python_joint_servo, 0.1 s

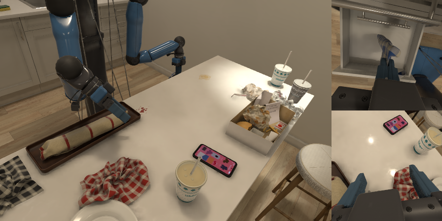R joints 26 24 118 43 -108 -69, 580 -300 1073, 61 42 -67, 78 -46 42, 94. L joints 62 -11 124 10 -110 -59, 247 449 815, 16 -4 -99, -2 -100 4, 4. Torso joints 644. Base. Camera 1043 -650 1560, -49 61 -63, 73 67 9
right.servo_j([0.454, 0.423, 2.067, 0.747, -1.887, -1.196])
right.gripper.move(0.094)
left.servo_j([1.074, -0.187, 2.160, 0.171, -1.928, -1.033])
left.gripper.move(0.004)
torso.move(0.644)
base.move(0.000, 0.000, 0.000)

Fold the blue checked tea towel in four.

left.servo_j([1.078, -0.189, 2.157, 0.176, -1.922, -1.080])
left.gripper.move(0.002)
